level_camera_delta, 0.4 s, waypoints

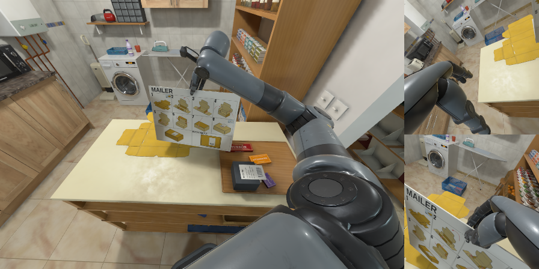R -42 287 555, -35 93 -6, 2 7 100, 0, tips 18 40 123, 24 57 123, 6 52 125, -13 49 120. L -489 253 131, 0 100 0, 44 0 -90, 96, tips 17 13 122, 29 -106 123, 6 -107 125, -18 -107 121. Base. Head -26 45. Camera 1503, 0 71 71, 100 0 0

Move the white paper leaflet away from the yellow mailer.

R640501545501500500500t502515494i499493498m500495497r500499499 L500500500500500500500 B500500500 E501500
